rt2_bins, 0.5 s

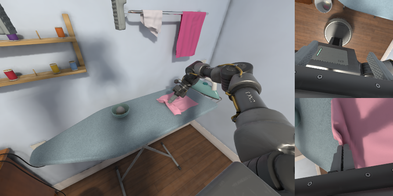R 586 -476 921, 12 64 -76, 17 -77 -62, 2. L 315 -40 1390, 0 0 -100, 0 -100 0, 110. Camera 127 -43 1391, 71 -39 -58, -48 -88 0

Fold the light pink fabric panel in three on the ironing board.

0 129 124 129 128 125 127 255 128 128 128 128 128 128 0
